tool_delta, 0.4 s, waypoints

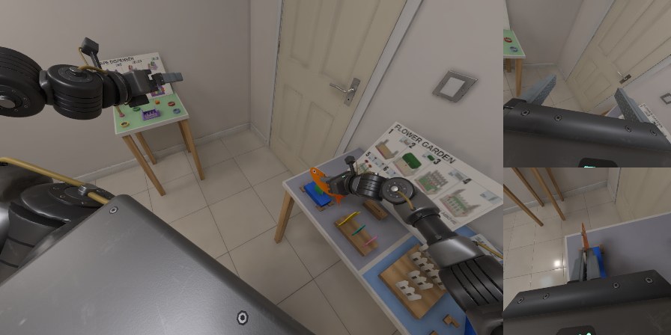R 302 613 476, -35 66 67, 88 -1 47, 3. L -248 229 516, 36 29 89, 91 -33 -26, 110. Camera 743, 0 75 66, 100 0 0

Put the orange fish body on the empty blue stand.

R498496502501500500497 L500500500
